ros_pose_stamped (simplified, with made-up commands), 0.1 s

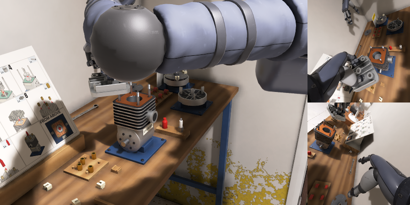R 601 -326 1092, 0 0 -100, 48 88 0, 96, tips 15 -12 123, 24 104 125, 7 106 125, -10 40 66, -21 39 59. L 500 78 1068, 0 -1 -100, -51 86 -1, 29, tips 15 -28 124, 24 -72 125, 6 -72 125, -10 -43 56, -22 -42 51. Base. Camera 176 841 1380, 24 -88 -42, -97 -25 -1
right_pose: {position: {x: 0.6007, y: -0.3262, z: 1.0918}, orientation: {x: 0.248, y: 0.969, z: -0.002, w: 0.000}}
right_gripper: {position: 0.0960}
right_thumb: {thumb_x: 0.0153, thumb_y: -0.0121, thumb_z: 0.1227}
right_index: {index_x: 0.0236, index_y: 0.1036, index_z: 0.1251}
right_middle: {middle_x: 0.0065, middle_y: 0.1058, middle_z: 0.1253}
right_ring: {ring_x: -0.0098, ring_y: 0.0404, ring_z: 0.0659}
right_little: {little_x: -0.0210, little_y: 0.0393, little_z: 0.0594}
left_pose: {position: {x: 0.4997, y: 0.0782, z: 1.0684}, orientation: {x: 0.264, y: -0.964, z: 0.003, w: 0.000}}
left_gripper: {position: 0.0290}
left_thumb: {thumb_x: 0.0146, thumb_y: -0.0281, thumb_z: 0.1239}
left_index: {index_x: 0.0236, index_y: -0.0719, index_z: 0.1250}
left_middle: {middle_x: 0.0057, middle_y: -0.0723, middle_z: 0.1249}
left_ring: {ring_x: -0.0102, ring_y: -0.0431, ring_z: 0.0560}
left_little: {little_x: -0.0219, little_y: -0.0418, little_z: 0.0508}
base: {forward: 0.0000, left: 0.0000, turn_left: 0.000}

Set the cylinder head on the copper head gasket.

right_pose: {position: {x: 0.6002, y: -0.3265, z: 1.0921}, orientation: {x: 0.248, y: 0.969, z: -0.002, w: 0.000}}
right_thumb: {thumb_x: 0.0152, thumb_y: -0.0122, thumb_z: 0.1227}
right_index: {index_x: 0.0237, index_y: 0.1053, index_z: 0.1244}
right_middle: {middle_x: 0.0066, middle_y: 0.1060, middle_z: 0.1253}
right_ring: {ring_x: -0.0098, ring_y: 0.0405, ring_z: 0.0660}
right_little: {little_x: -0.0206, little_y: 0.0393, little_z: 0.0593}
left_pose: {position: {x: 0.4932, y: 0.0572, z: 1.0694}, orientation: {x: 0.183, y: -0.983, z: 0.003, w: 0.000}}
left_gripper: {position: 0.0141}
left_thumb: {thumb_x: 0.0175, thumb_y: -0.0618, thumb_z: 0.1090}
left_index: {index_x: 0.0216, index_y: -0.0545, index_z: 0.1201}
left_middle: {middle_x: 0.0059, middle_y: -0.0559, middle_z: 0.1190}
left_ring: {ring_x: -0.0106, ring_y: -0.0426, ring_z: 0.0557}
left_little: {little_x: -0.0216, little_y: -0.0418, little_z: 0.0507}
base: {forward: 0.0001, left: 0.0000, turn_left: 0.000}
